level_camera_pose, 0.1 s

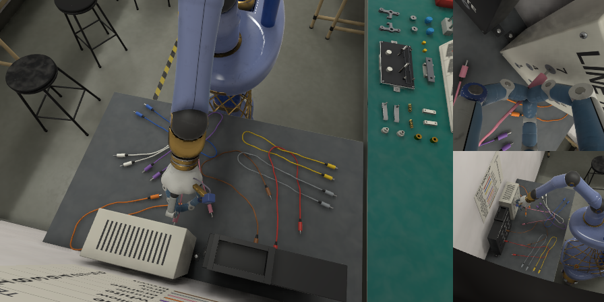R -105 644 115, -17 83 -53, -96 -27 -12, 0, tips 0 -8 134, 5 3 131, -7 6 134. Base. Camera 809, 2 92 39, 100 -2 0
R474661279483583447404473488000t500500500i500500500m500500500 B500500500

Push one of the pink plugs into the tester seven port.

R473661278483583447404473488000t500511492i490494492m514490487
